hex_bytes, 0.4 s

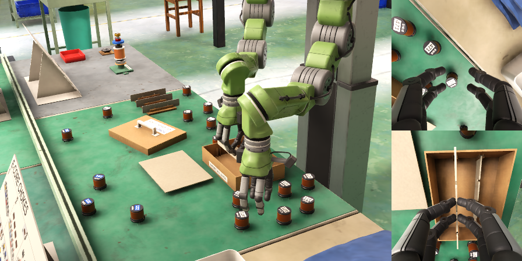R 84 701 1345, 0 100 0, 90 0 43, 0, tips 18 -7 146, 18 7 146, -18 7 146, -18 -7 146. L 118 682 1026, 0 100 0, -37 0 -93, 43, tips 18 30 147, 18 -29 146, -18 -29 146, -18 29 146. Base. Camera 779, -2 43 90, 100 5 0

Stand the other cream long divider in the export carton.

7FC7FE97E800800800FF9800800800800800800800800800800800800800800800800800800A7E800800800800800800800800800800800800800800800
